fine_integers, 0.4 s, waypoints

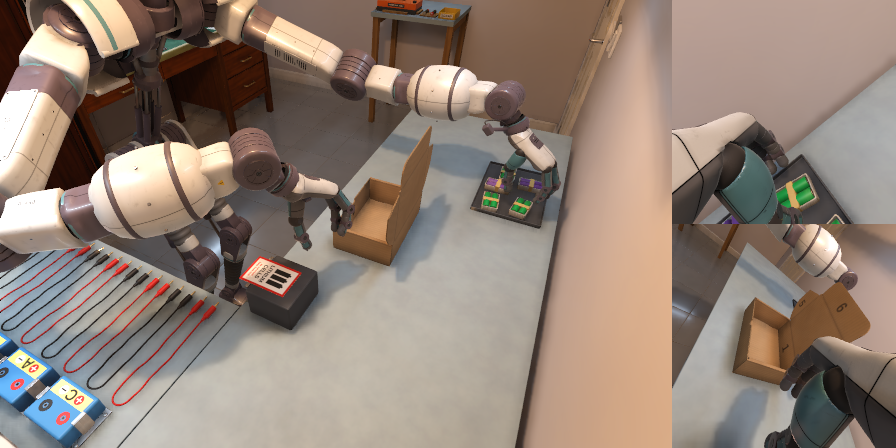R 672 -222 992, 19 -8 -98, 41 91 0, 60, tips 21 18 153, 29 99 155, 6 99 155. L 1036 248 916, 0 0 -100, -99 15 0, 59, tips 21 -19 153, 30 -98 155, 6 -98 154. Base. Camera 1005 -774 1582, -36 66 -66, 88 47 -1
67214,-22179,99165,6075,28688,-613,6029,2147,1786,15324,2937,9853,15484,563,9857,15476,103556,24819,91617,-20485,23794,-29,5895,2124,-1853,15326,2964,-9785,15486,582,-9791,15438,0,0,0

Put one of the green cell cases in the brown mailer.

67217,-22172,99216,6073,28683,-619,6016,2153,1756,15306,2941,9833,15482,565,9832,15481,103342,24774,87158,-20590,23706,-30,5883,2115,-1855,15324,2965,-9843,15483,554,-9839,15435,20,-1,0
